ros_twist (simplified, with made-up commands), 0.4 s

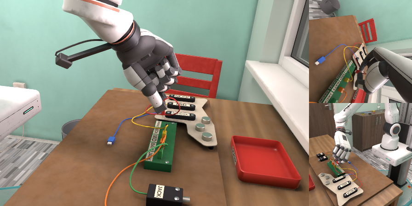R 603 26 860, 56 -2 -83, -5 100 -6, 0, tips 24 51 155, 26 80 156, 9 64 89, -14 60 79, -31 60 72. Base. Camera 645 -515 1106, -12 91 -40, 99 15 6

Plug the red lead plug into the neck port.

twist: {linear: {x: 0.015, y: -0.001, z: -0.053}, angular: {x: -0.01, y: -0.02, z: -0.01}}
gripper: {position: 0.000}
thumb: {thumb_x: 0.000, thumb_y: 0.000, thumb_z: 0.000}
index: {index_x: 0.000, index_y: 0.000, index_z: 0.000}
middle: {middle_x: 0.000, middle_y: 0.000, middle_z: 0.000}
ring: {ring_x: 0.000, ring_y: 0.000, ring_z: 0.000}
little: {little_x: 0.000, little_y: 0.000, little_z: 0.000}
cmd_vel: {linear: {x: 0.000, y: 0.000}, angular: {z: 0.000}}
